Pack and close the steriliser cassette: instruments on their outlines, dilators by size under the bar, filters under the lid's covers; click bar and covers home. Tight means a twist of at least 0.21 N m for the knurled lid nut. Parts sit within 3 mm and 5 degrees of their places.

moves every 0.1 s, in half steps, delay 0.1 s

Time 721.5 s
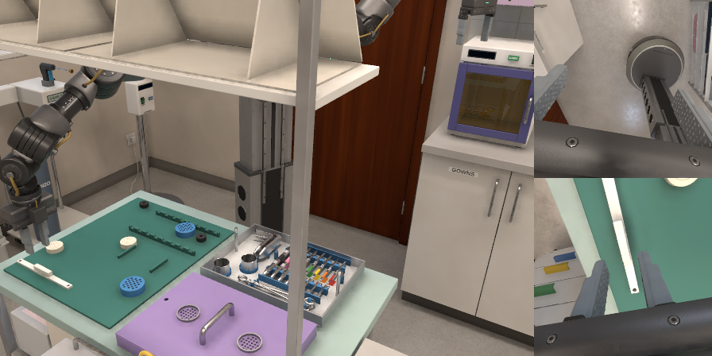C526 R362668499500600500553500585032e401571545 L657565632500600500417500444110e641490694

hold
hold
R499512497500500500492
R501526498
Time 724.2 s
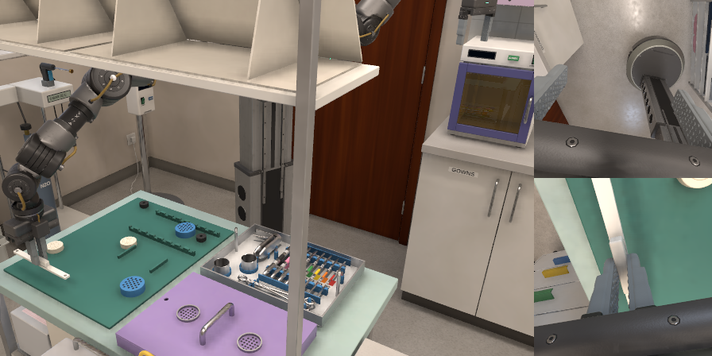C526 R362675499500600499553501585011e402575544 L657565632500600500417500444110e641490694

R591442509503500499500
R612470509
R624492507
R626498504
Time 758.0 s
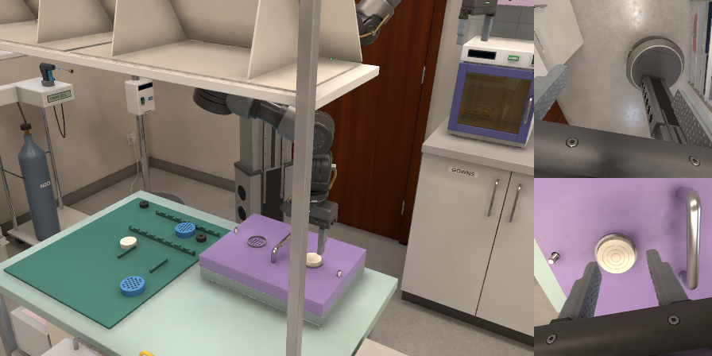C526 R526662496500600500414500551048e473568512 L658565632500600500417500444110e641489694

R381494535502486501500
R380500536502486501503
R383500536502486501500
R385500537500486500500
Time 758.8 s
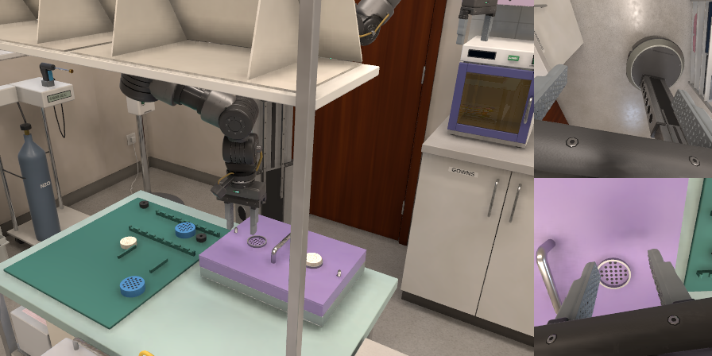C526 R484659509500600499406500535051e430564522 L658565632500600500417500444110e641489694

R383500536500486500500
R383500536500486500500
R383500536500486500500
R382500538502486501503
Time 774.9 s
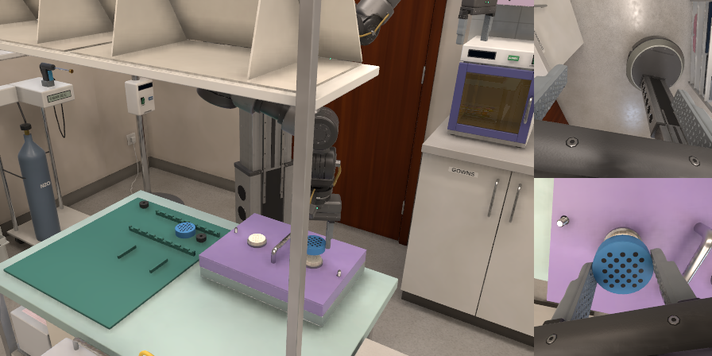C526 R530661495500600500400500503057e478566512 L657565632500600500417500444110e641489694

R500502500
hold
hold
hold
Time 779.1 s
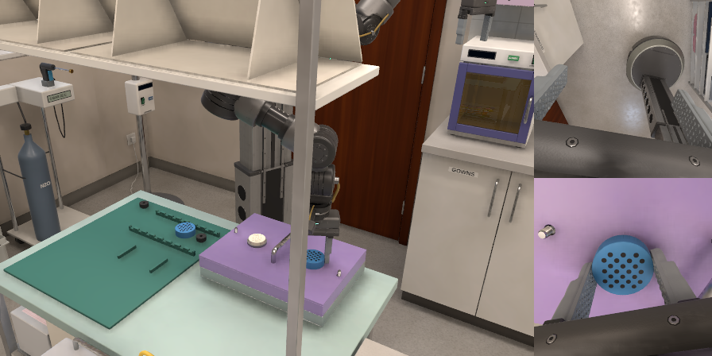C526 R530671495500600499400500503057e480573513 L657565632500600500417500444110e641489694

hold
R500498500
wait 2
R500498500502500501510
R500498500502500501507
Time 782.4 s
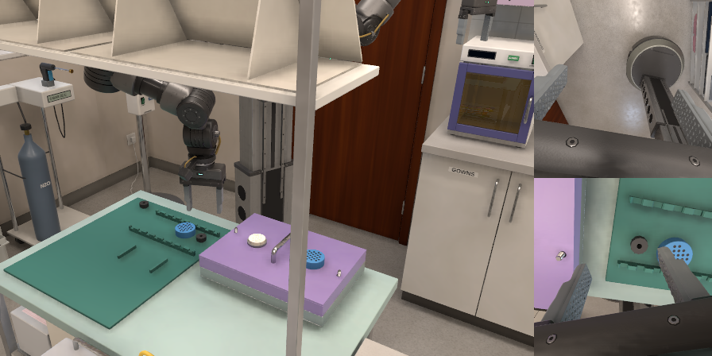C526 R458659534500600500401500516071e404565541 L657565632500600500417500444110e641490694

R428522572500506500500
R455542559
R481550538502502501500
R496542519
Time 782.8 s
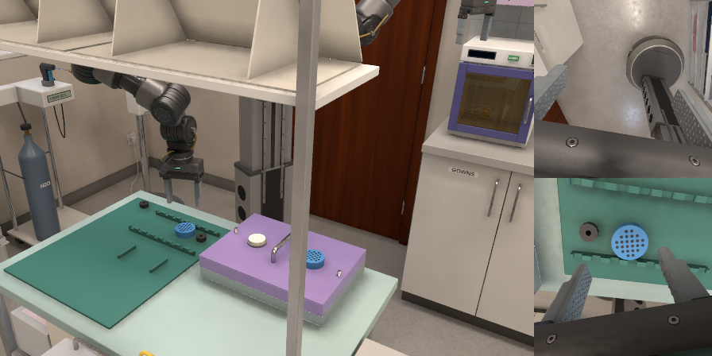C526 R444662548500600500402500520071e391564557 L657564632500600500417500444110e641490694

R504524505500502500500
hold
hold
hold
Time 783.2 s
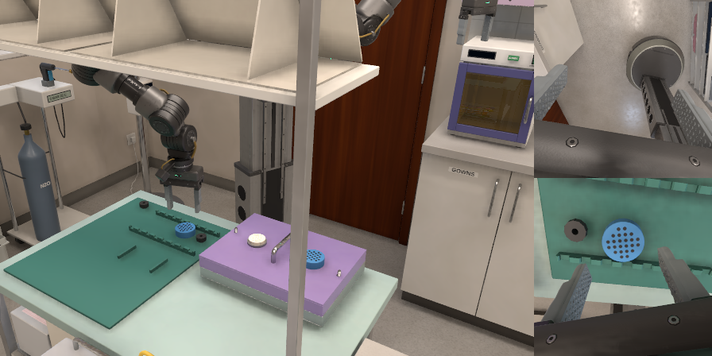C526 R444668550500600500402500521071e392565556 L658565631500600500417500444110e641490694

hold
R501512498
R501526498
R501546498
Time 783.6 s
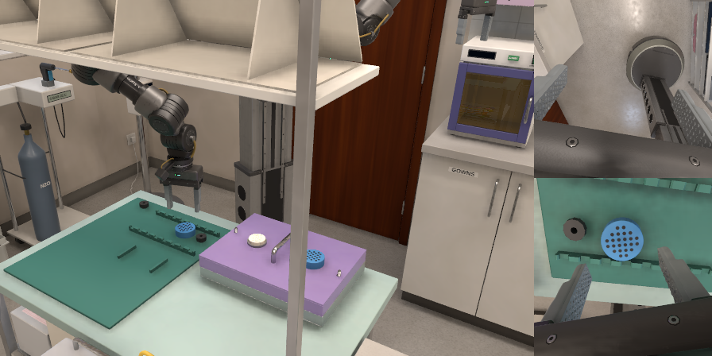C526 R444668550500600500402500521071e392565556 L657565632500600500417500444110e641490694

R498556499
R498562499
R497560501
R500548500
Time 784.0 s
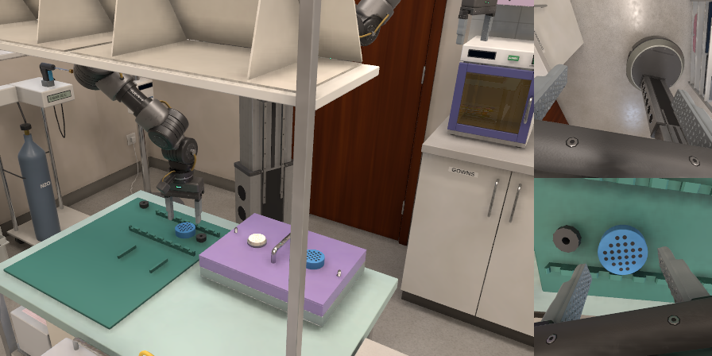C526 R444678550500600500402500521071e396567550 L657565632500600500417500444110e641490694

R500534500
R502518501
hold
hold
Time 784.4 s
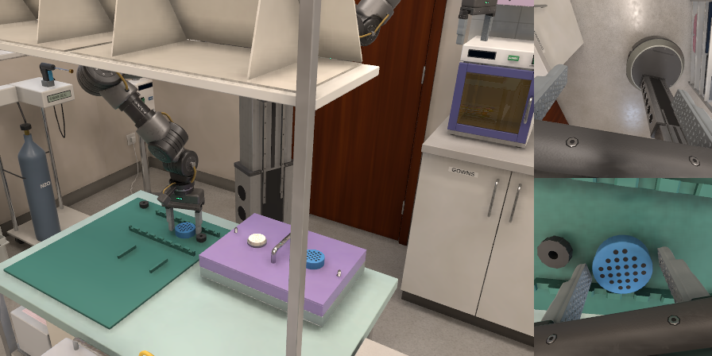C526 R444686550500600500402500521071e400570546 L658565632500600500417500444110e641490694

R500498500500500500477
hold
hold
hold
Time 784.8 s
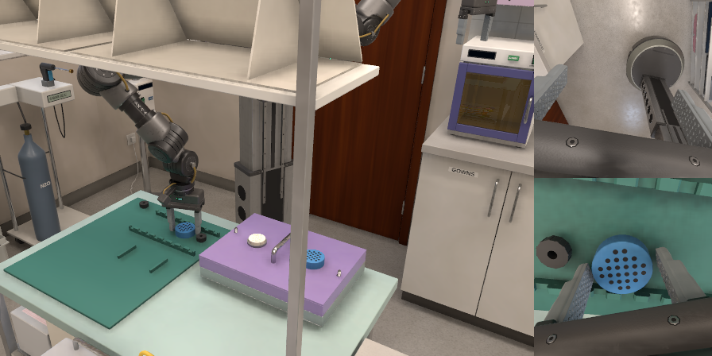C526 R444686550500600500402500521059e400570546 L657565632500600500417500444110e641490694

hold
hold
R498486499
R498468496
R497440493
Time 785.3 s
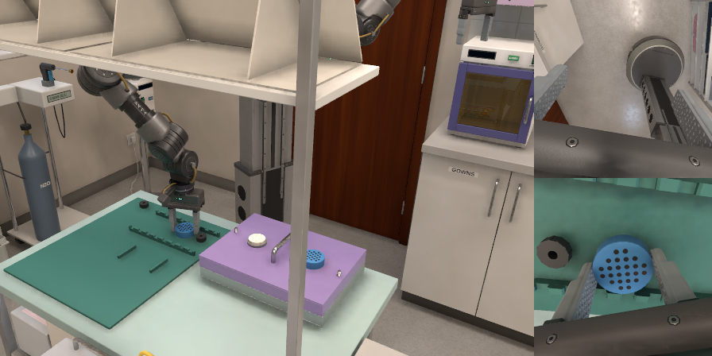C526 R444685550500600500402500521057e400570546 L657565632500600500417500444110e641490694

R496420492
R495400489
R497394483
R516408463
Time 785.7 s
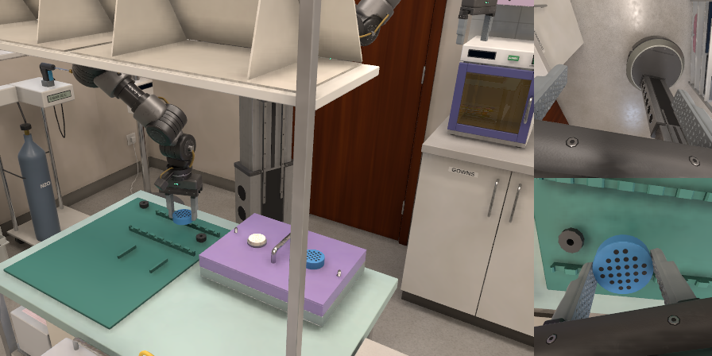C526 R443671548500600500402500521057e393565555 L657565632500600500417500444110e641490694

R540434442
R573466433
R594488438
R611498452
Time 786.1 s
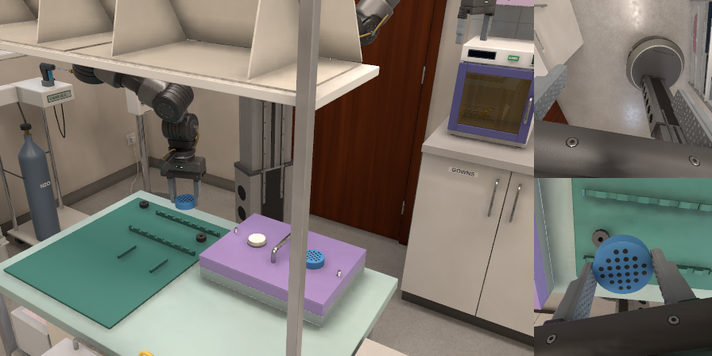C526 R449658540500600500402500521057e395564552 L657564632500600500417500444110e641490694

R615500467
R617498471
R613498466e613502417
R609500451e612496429
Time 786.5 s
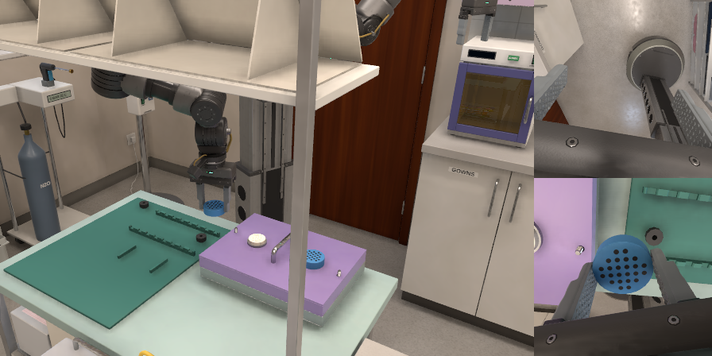C526 R470657532500600500402500521057e414567532 L658565632500600500417500444110e641490694

R602500439e603492442
R588502436e586492457
R572502441e570494468
R544512460e547504481
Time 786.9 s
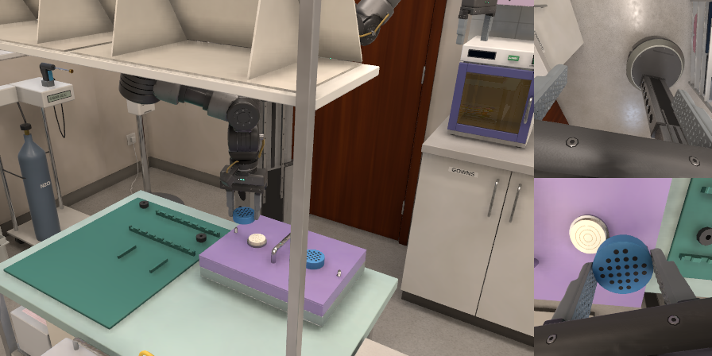C526 R489657521500600500402500521057e434566520 L658565632500600500417500444110e641489694

R525518478
R507518493
R502512497
R500506500
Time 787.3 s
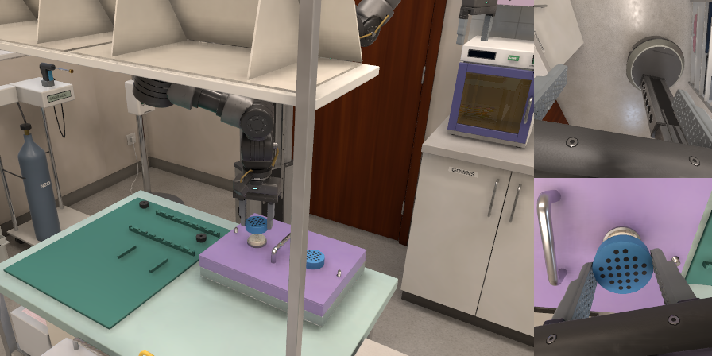C526 R496660516500600500402500521057e441567517 L658565632500600500417500444110e640490694

R500504500
hold
R500502500
hold
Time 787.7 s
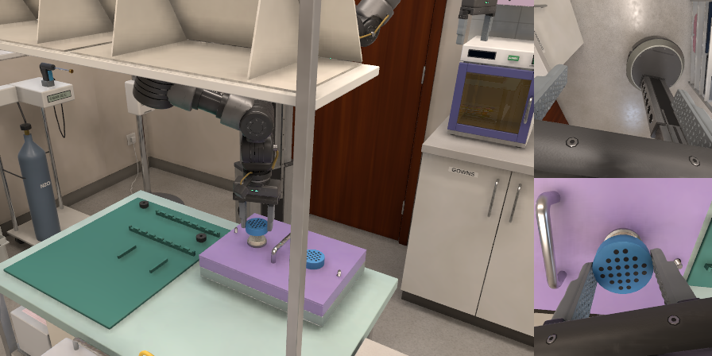C526 R496661516500600500402500521057e441568517 L658565632500600500417500444110e640490694

hold
hold
R500510500
R500520500
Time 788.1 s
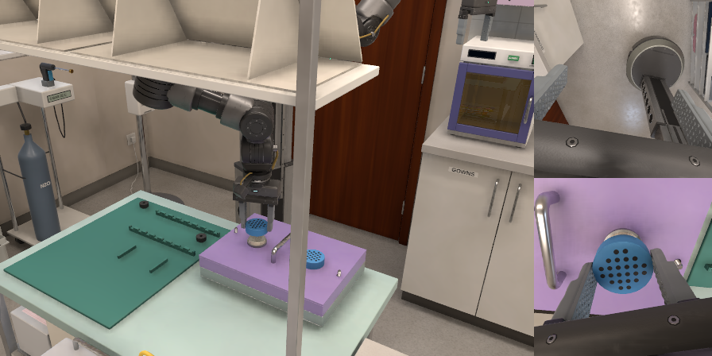C526 R496662516500600500402500521057e441568517 L657565632500600500417500444110e641490694

R499530502
R499530502
R499530502
R500526500
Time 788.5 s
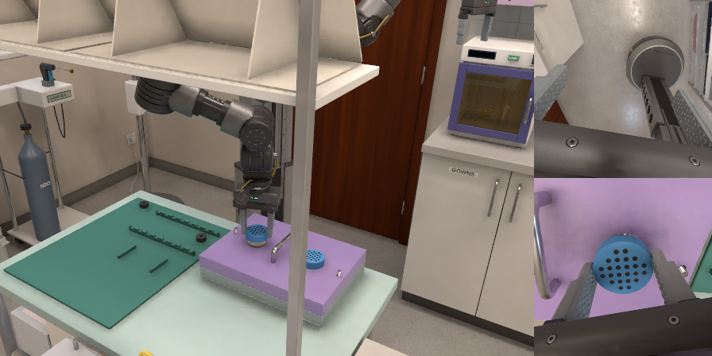C526 R496667516500600500402500521057e442571517 L658565632500600500417500444110e641490694

R500520500
R500512500
R500506500
hold
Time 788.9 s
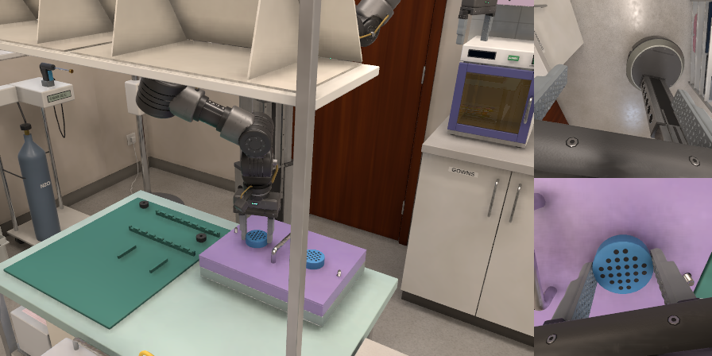C526 R496670516500600500402500521057e442573517 L658565632500600500417500444110e641490694

hold
R500506500
R500510500
R500514500
R500518500
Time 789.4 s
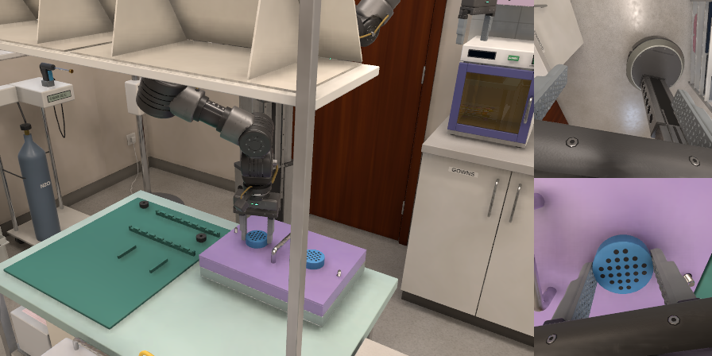C526 R496671516500600500402500521057e442573517 L657565632500600500417500444110e641490694

R500524500
R500526500
R498526499
hold
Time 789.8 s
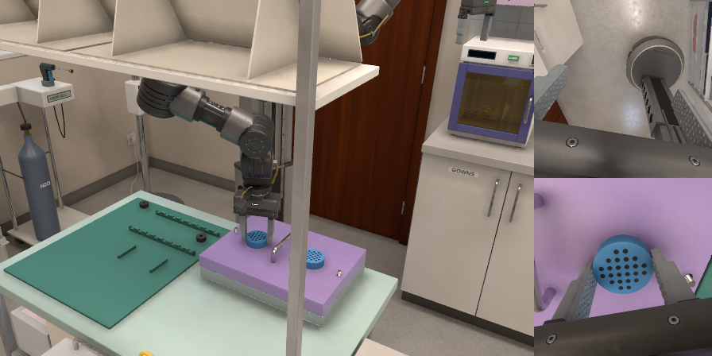C526 R496671516500600499402500521057e443573517 L657565633500600500417500444110e641490694

R498520499
R498514499
R498508499
R498504499
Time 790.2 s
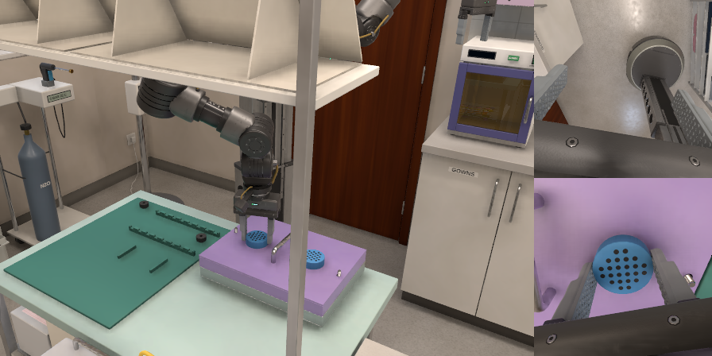C526 R496671516500600499402500521057e442573517 L658565632500600500417500444110e641490694

R498502499
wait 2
R500502500500500500510
R500502500500500500507
hold
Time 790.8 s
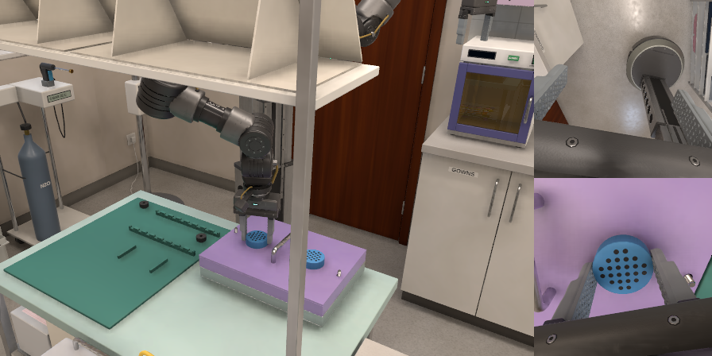C526 R496671516500600499402500521057e442573517 L658565632500600500417500444110e640490694

hold
hold
hold
hold
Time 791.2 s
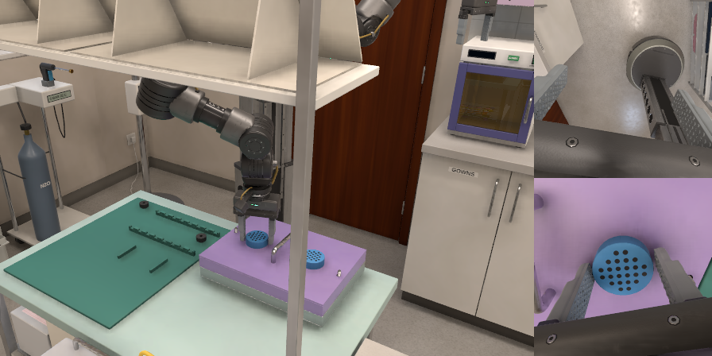C526 R496671516500600500402500521064e442574517 L657565632500600500417500444110e640490694

hold
hold
R498484499
R496464502500500500496
R483440510
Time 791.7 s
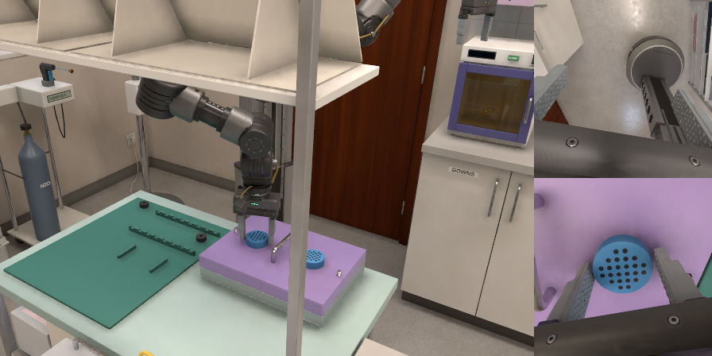C526 R496669516500600500402500521064e442573517 L657565632500600500417500444110e640490694

R464432524500498500485
R432450543
R405476556502496501493e408480541
R388496561502496501500
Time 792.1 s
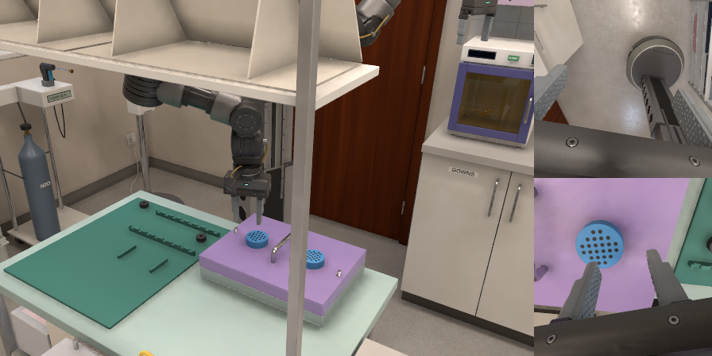C526 R487659521500600499402500520042e434568520 L658565632500600500417500444110e640490694

R384500559
R380502554500496500500
R382500548500494500500
R379500545502494501500 L502500501
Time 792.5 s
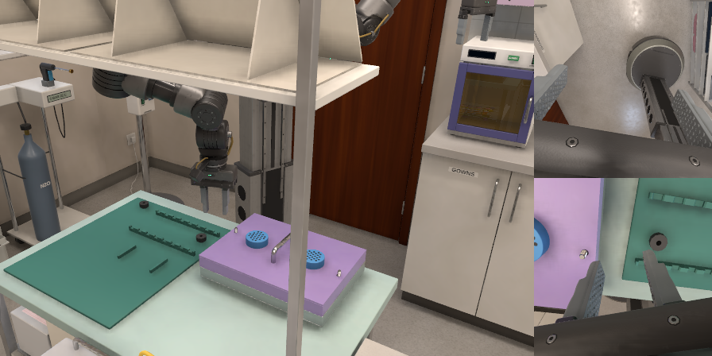C526 R465659532500600499402500517041e413566533 L657565632500600500417500444110e641490694

R379500545502494501497
R381500549500494500497
R385500554500494500500e414484635
R389500562500494500500e422486641
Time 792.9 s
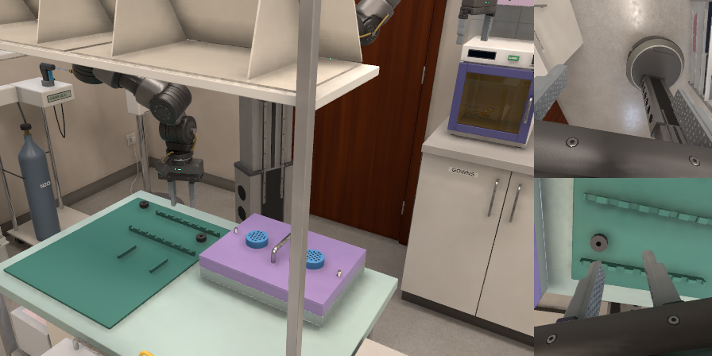C526 R443659541500600500401500513038e393564554 L658565632500600500417500444110e641490694

R392500569e437484648
R398500578500496500500e449482652
R402500586500494500500e461482655
R412500592500494500500
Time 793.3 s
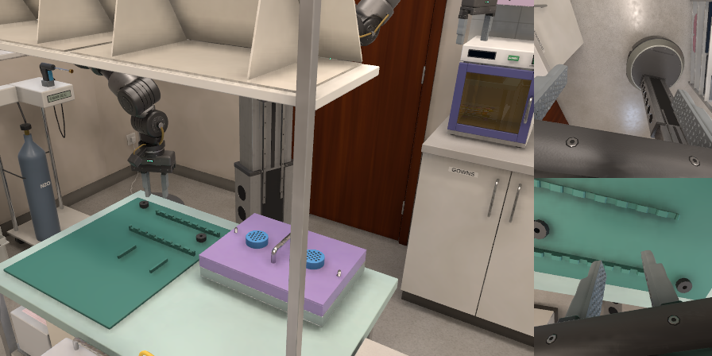C526 R423659554500600500401500510038e381560582 L657565632500600500417500444110e641489694

R419500600500494500500
R435500608499494502500e499480653
R452502612500494500500
R471520602500496500500e513488611
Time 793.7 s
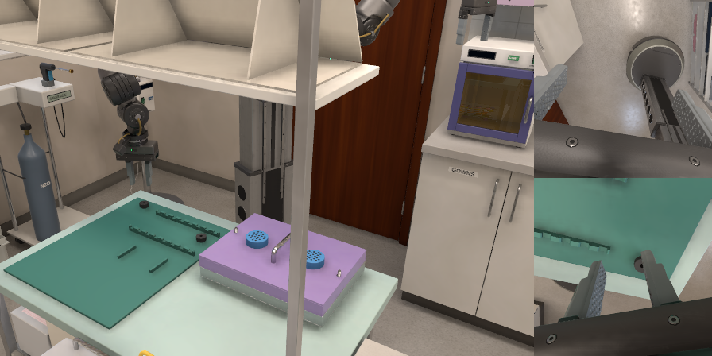C526 R408659574500600500400500506038e378556611 L657565632500600500417500444110e641490694

R485538582502496501500e510488563
R492548548e503498514
R496544519e499510494
R497528501 Le500500500
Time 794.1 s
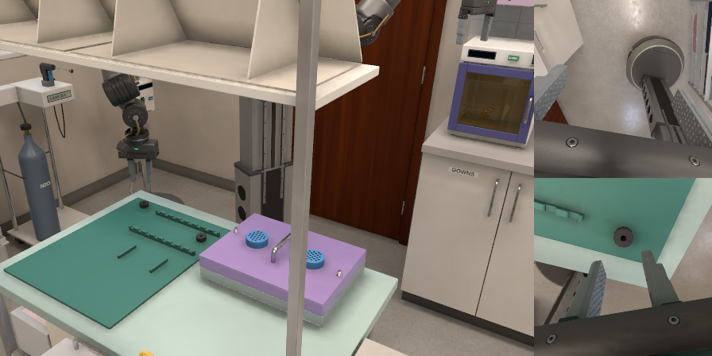C526 R406666587500600500400500504038e379555626 L658565632500600500417500444110e641490694

hold
hold
hold
R502498501
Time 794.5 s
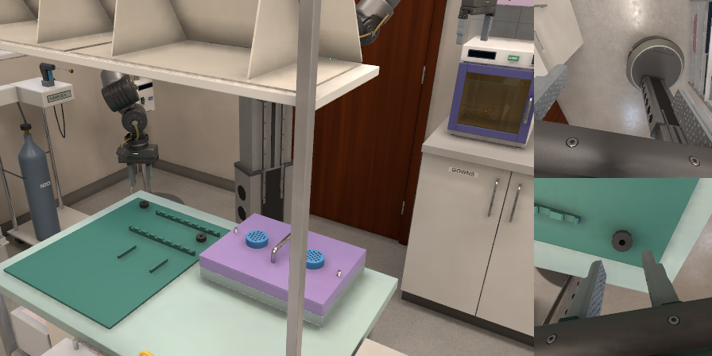C526 R405668587500600500400500504038e379557625 L657565632500600500417500444110e641490694

hold
R501502498
R499512497
R500526500
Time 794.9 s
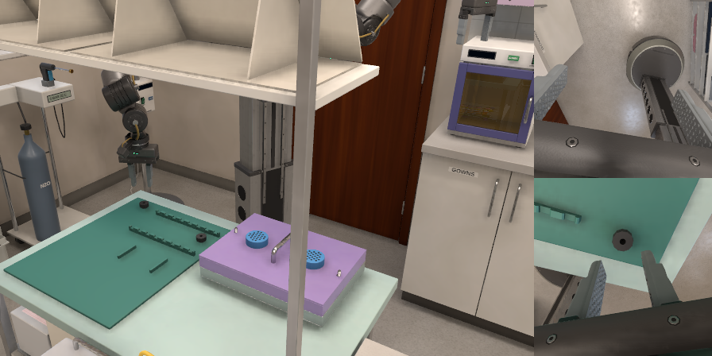C526 R406668587500600500400500504038e379557625 L658565632500600500417500444110e641490694

R500544500
R502556501
R500564500
R500562500e505562506
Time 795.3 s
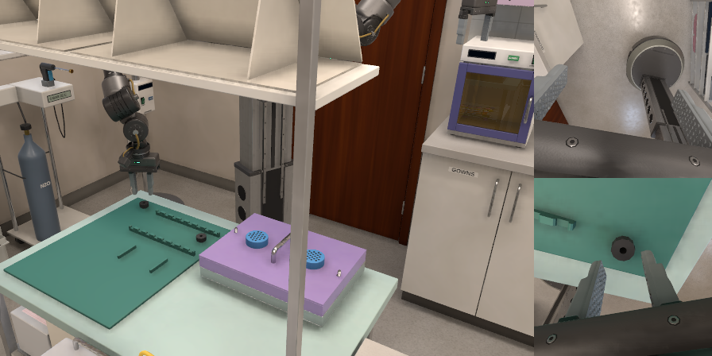C526 R406677587500600500400500504038e379563624 L658565632500600500417500444110e641490694

R500550500e505550506
R500534500
R502518501
hold
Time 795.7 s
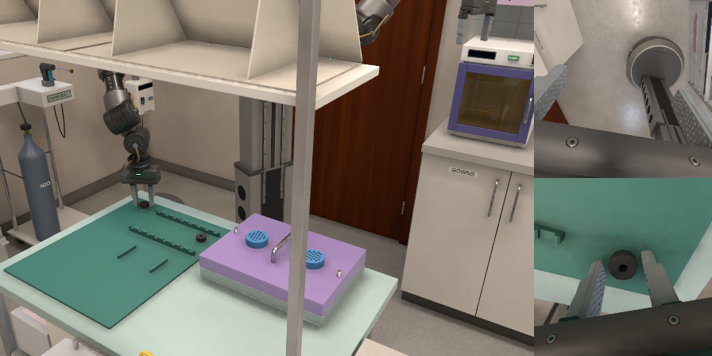C526 R405686587500600500400500504038e380572624 L657565632500600500417500444110e641490694

hold
R500500500500500500479
hold
hold
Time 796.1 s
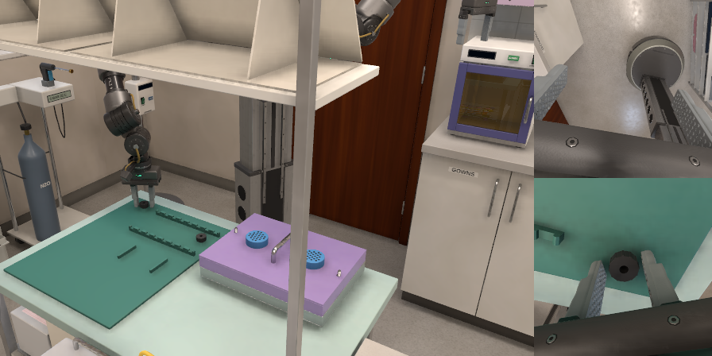C526 R406686587500600500400500504032e380573624 L658565632500600500417500444110e641490694

hold
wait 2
R500482500
R500464500
R500436500
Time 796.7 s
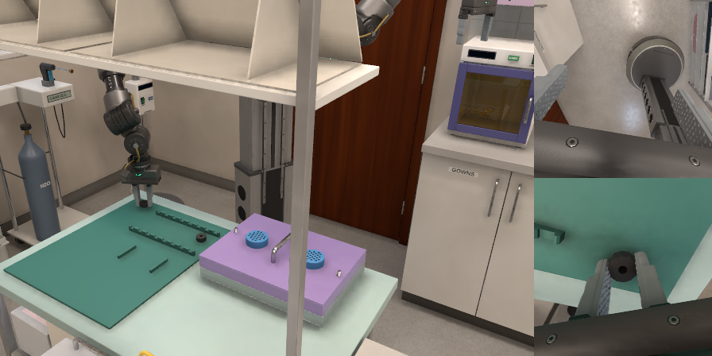C526 R406684587500600500400500504026e380573624 L657565632500600500417500444110e641490694

R500414500
R501394496e502402501
R501388488500496500500e503388485 Le500502500
R506412453500482500500e500404437
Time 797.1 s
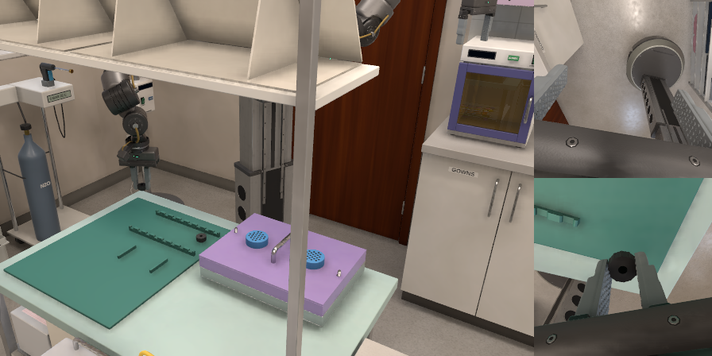C526 R406668587500600500400500504026e379558624 L657565632500600500417500444110e641490694

R512442416500468500500
R524482388501458498500
R531494381500456500500
R546500381500456500500
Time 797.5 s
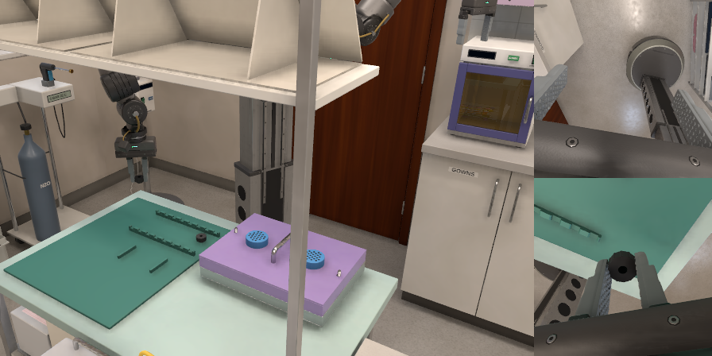C526 R408658572500600500401500483026e379546608 L658565632500600500417500444110e641490694

R556500388500456500500e513532375
R564500396500458500500e519540384
R568498398498458499500
R572498399498458499500
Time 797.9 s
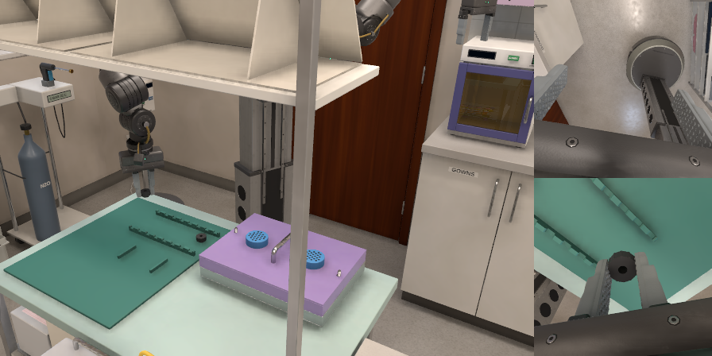C526 R419658551500600500410500456026e381551585 L657565632500600500417500444110e641490694

R575500398499460502500
R581502403499462502500
R585500408499462502500
R589498416500464500500
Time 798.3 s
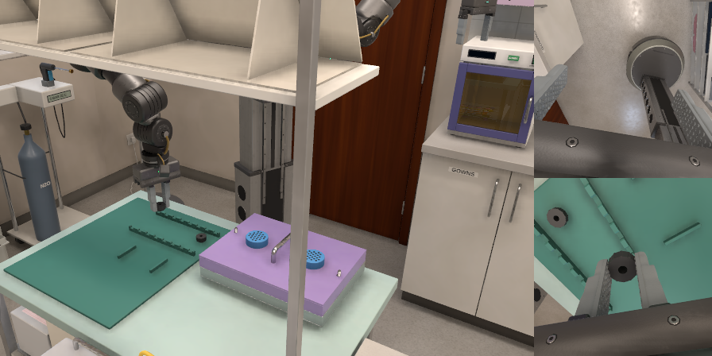C526 R433658532500600500425500434026e388558563 L657565632500600500417500444110e641490694

R594498419500464500500
R598500424500464500500e576532404
R602500429500464500500e582524409
R607500436500466500500e588518415
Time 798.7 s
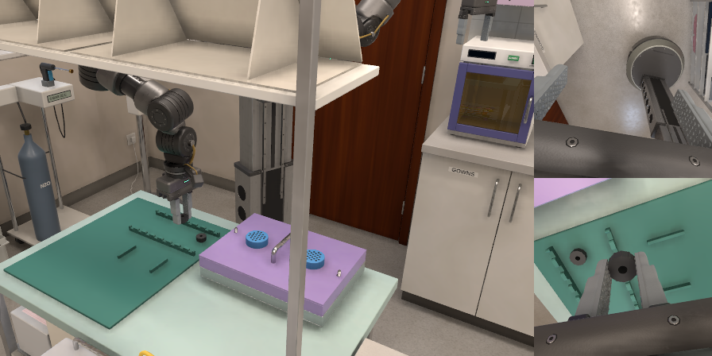C526 R451658517500600500443500418026e400566545 L658564632500600500417500444110e641490694

R609500444499466502500e589518423
R615500453499466502500e596518428
R618500462498468499500e604502431
R622500467500470500500e611484433
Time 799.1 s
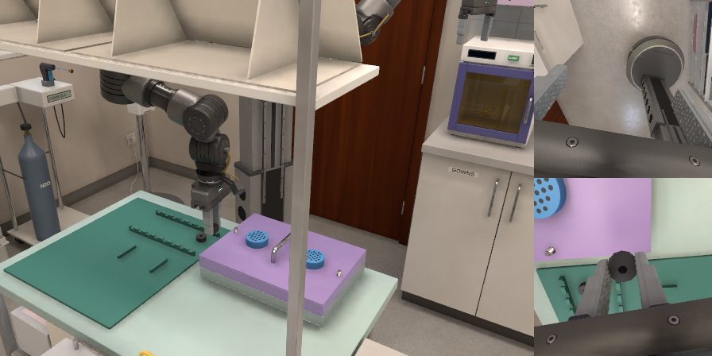C526 R472658506500600500462500407026e417569530 L657565632500600500417500444110e641490694

R619498468500470500500e613478442
R619498468500470500500e617486450
R619498468498472499500
R619500465498474499500
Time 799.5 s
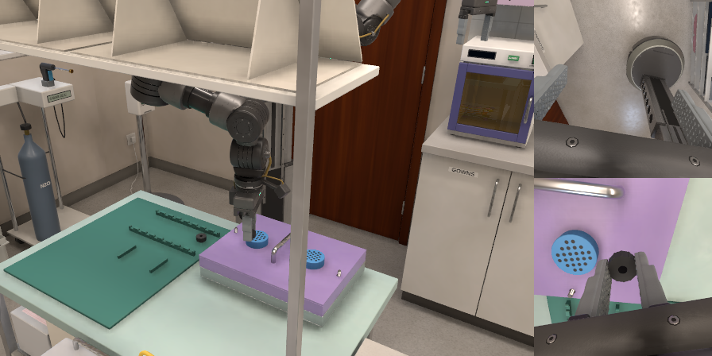C526 R494658500500600501481501402026e439566518 L658565632500600500417500444110e641490694

R618500462498476499500
R618500462500476500500e628494479
R619500461500478500500e632486489
R619498458498478499500e634482495
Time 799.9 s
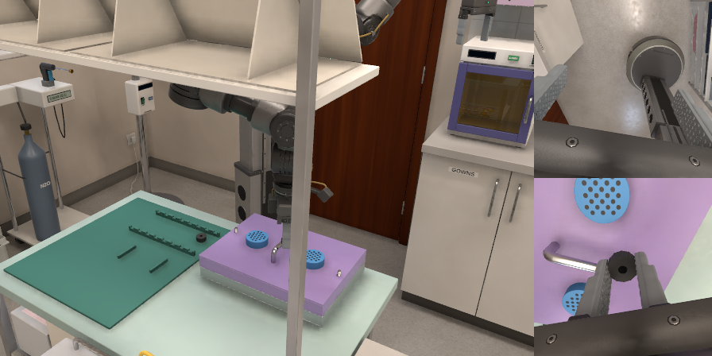C526 R517658493500600501497501400026e461567513 L657565632500600500417500444110e641490694

R614498457498480499500e633494504
R605500461498482499500
R590506465498484499500
R561516474498490499500
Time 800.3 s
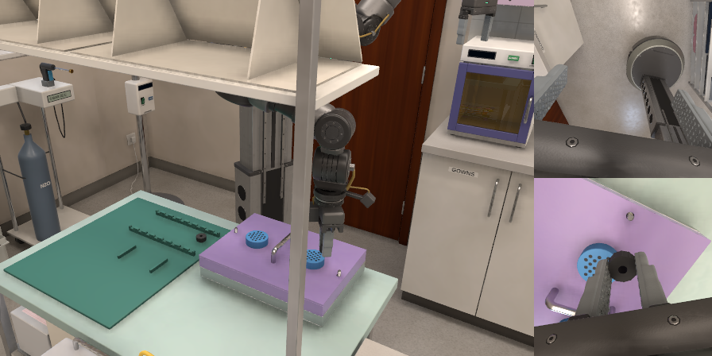C526 R538658485500600501510501400026e487565513 L658565632500600500417500444110e641490694

R532524486
R508524496
R500514500
R499506502
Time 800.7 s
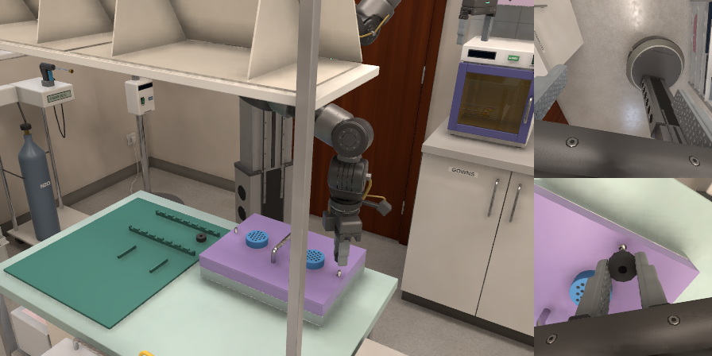C526 R544662482500600500513500401026e499568516 L658565632500600500417500444110e641490694

R499504502
hold
hold
R500500500
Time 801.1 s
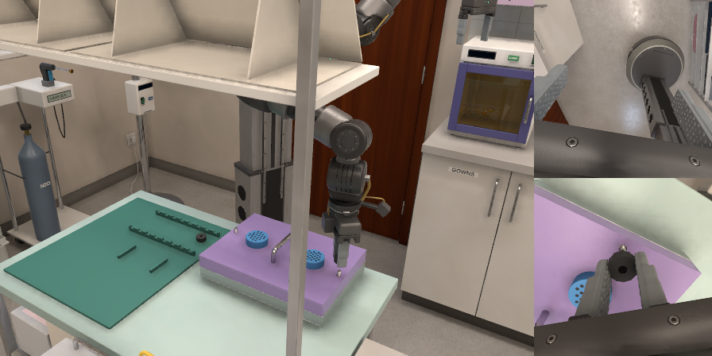C526 R544663482500600500513500401026e499569516 L658565632500600500417500444110e641490694

hold
hold
R501508503
R504516505
R505524503
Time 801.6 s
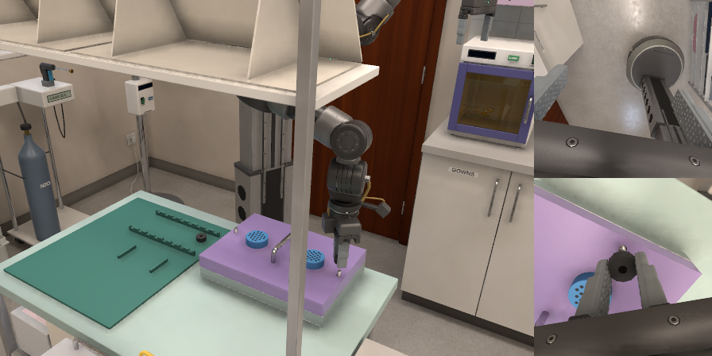C526 R544663482500600500513500401026e499569516 L657565632500600500417500444110e641490694

R503524502
R500522500
R498518499500498500500
R498516499
